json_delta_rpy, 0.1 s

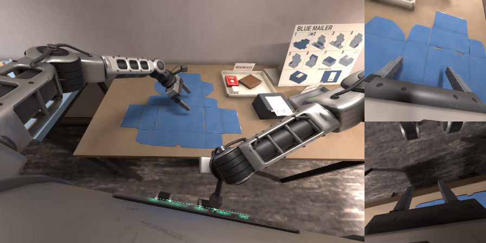R 247 -76 821, 23 2 -97, -9 100 0, 64. L 553 51 849, 5 -64 -76, -100 -8 1, 110. Base. Head 9 55. Camera 112 11 1284, 57 9 -82, 16 -99 0

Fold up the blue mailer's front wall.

{"right": {"position": {"x": -0.1, "y": 0.0, "z": 0.0}, "rotation": {"roll": 0.0, "pitch": -0.3, "yaw": 0.0}}, "left": {"position": {"x": 0.2, "y": 0.2, "z": -1.4}}}
